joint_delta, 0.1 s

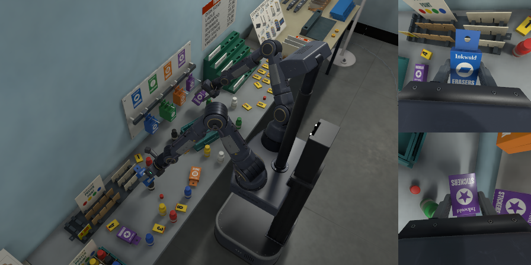R joints 18 40 14 103 -35 3 -90, 596 -194 113, 59 29 -75, 74 19 65, 54. L joints -17 30 -52 113 8 -1 -31, 490 452 152, 50 37 -78, 15 -93 -34, 53. Torso joints 511. Base. Camera -203 1014 1533, 35 -53 -77, -83 -56 0

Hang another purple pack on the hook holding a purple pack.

R470469463531458466467496 L426518474563532379530497 B500500500
